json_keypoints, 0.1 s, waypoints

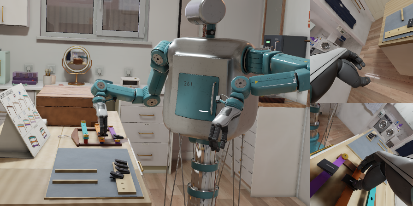R 196 -465 62, -1 -1 -100, 66 75 -1, 35, tips 15 22 124, 24 72 125, 6 72 125. L 419 274 172, 1 0 -100, -100 0 -1, 34, tips 15 -22 124, 23 -72 125, 7 -72 125. Base. Camera 1704 910 530, -81 -57 -15, -58 81 5
{"right": {"points": [196.7, -463.3, 182.2, 178.0, -485.1, 62.5, 214.1, -444.2, 61.9], "thumb": [14.9, 22.4, 123.9], "index": [23.6, 71.9, 125.4], "middle": [6.4, 71.8, 125.3]}, "left": {"points": [418.4, 273.8, 291.7, 392.0, 274.4, 171.5, 446.2, 274.3, 171.8], "thumb": [15.2, -22.4, 124.1], "index": [23.4, -71.6, 125.3], "middle": [6.7, -71.6, 124.9]}, "base": [0.0, 0.0, 0.000]}

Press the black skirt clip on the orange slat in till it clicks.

{"right": {"points": [192.9, -466.6, 159.1, 174.5, -487.7, 39.1, 211.3, -446.1, 39.1], "thumb": [14.6, 20.6, 124.6], "index": [23.7, 71.9, 125.4], "middle": [6.3, 71.9, 125.3]}, "left": {"points": [419.9, 271.3, 291.4, 393.1, 272.5, 171.3, 447.8, 271.8, 171.5], "thumb": [15.1, -21.5, 124.2], "index": [24.4, -70.8, 125.2], "middle": [6.7, -72.1, 125.0]}, "base": [0.2, 0.0, 0.000]}
